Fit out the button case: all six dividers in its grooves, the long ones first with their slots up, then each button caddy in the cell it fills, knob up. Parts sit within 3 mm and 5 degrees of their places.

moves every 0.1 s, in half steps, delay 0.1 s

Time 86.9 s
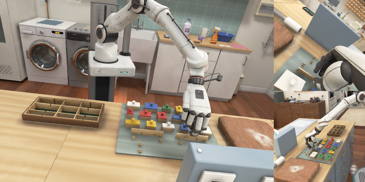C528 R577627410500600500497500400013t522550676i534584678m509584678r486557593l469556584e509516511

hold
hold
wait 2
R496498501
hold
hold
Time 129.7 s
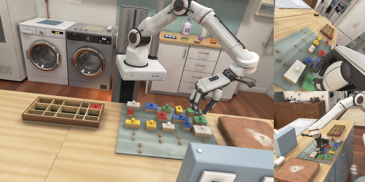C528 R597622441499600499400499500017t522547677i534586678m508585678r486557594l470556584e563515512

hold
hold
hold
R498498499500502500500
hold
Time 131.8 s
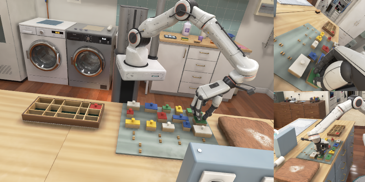C528 R598629441500600499400500501007t521553678i534580679m508582679r486557594l470556584e565518511

Rt501509497i499495498m500495498r499500498l501500499
Rt502514494i498491497m500490496r500500496l501501496
Rt502518494i498490497m500490496r500500496
Rt501516494i498492497m500491496r500500496l501501496
Rt501513496i499494498m500493497r500500496l501501497
Rt501512496r500500496l501501497
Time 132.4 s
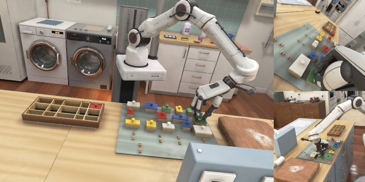C528 R598629441500600499400500501004t521554676i534578678m509581678r486557589l470557580e565518511

Rr500501496l500501497
Rr500501496l500500497
R497498501r499501496l500501497
R497482501
R497464501m499493497r499501497l500501497
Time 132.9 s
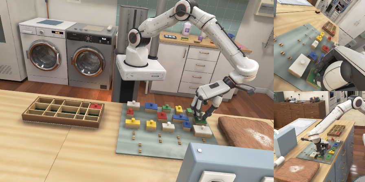C528 R598629441500600499400500501004t522554676i534578678m509581678r486558583l470558575e564518511

R487442502
R470428500
R439440498t501514496i498494498m500492497r500502499
R410468498t501516495i498493498
R389486495t501517494i498492497m500491496r500502499
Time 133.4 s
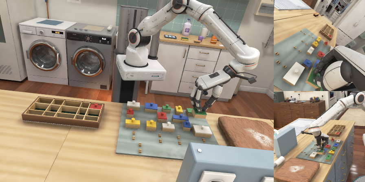C528 R585614441500600499400500501004t522554677i534578678m509581678r486560580l469559572e555506515

R387494496500502500500
R387498496l500501500
R389498497
R389498497
R389498497
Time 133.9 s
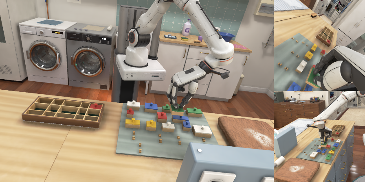C528 R555614439501600499400501502004t522554676i534578678m509581678r486561580l469560572e540497519

R387498496499502504500
R386498498
R389498497499502502500
R389498497
R387498496499502502500
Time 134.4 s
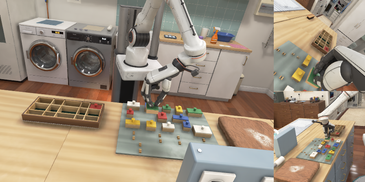C528 R528614437501600499400501503004t522554676i534578678m509581678r486561580l469560572e527491522

R387498496
R389498497
R389498497499502504500
R388498494
R389498495
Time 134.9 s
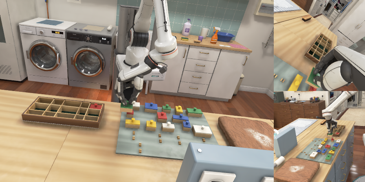C528 R498614435501600499400501504004t522554676i534578678m509581678r486561580l469560572e517490523

R391498495
R395500497497502503500
R408506497
R427512497
R452522498
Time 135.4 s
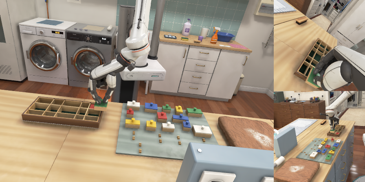C528 R469615433501600498400501504004t522554676i534578678m509581678r486561580l469560572e509490522

R477528500
R493520502
R499506502
Rt502515495i498494498m499491496
Rt501512497i498496499m499493497
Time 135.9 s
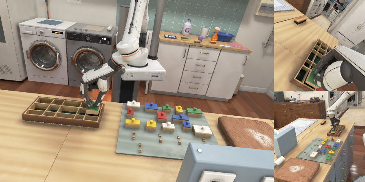C528 R465620433500600497400500504004t522554676i534578678m509581678r486561580l469560572e508492519

hold
R502502501i499495498
R504506501t501512496i499494498
R504508501
R501508503
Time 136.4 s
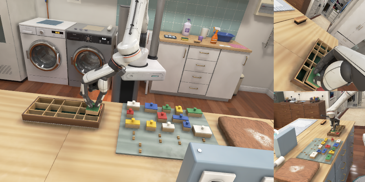C528 R466621433500600497400500505004t522554677i534579678m508581678r486561580l469560572e508492518

R499508502
R499508502
R499508502
R499508502
R499508502
